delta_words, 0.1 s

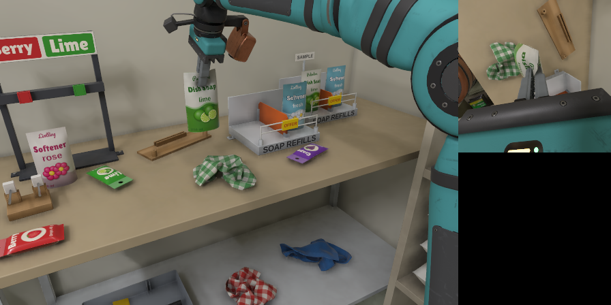R -73 207 853, -18 95 25, -40 -30 87, 4. Base. Camera 457, -1 43 90, 100 2 0

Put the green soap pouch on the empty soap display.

R right 41 up 7 away 41 tipright 1 open 2 B500500500
